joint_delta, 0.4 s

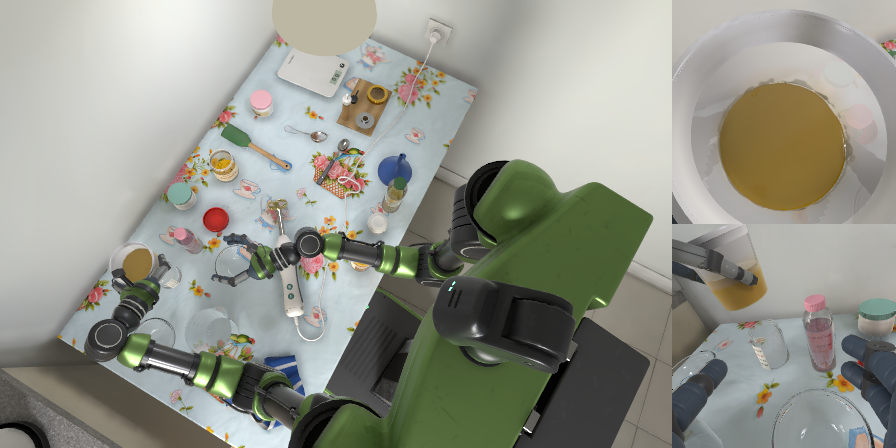R joints -27 -7 110 66 -44 44, 540 96 174, 85 44 -29, 41 -90 -16, 91, tips 0 -55 146, 12 53 147, -12 53 147. L joints 19 23 94 66 -105 55, 676 239 207, 65 -35 -67, -42 -90 7, 81, tips 0 50 145, 12 -48 147, -12 -47 147. Torso joints 584. Base. Camera 179 137 1264, 16 -26 -95, -80 -60 3

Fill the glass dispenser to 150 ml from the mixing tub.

R465630277506514402501t500500500i500500500m500500500 L561518387479527403486t500479498i500518499m500517499 B500500500
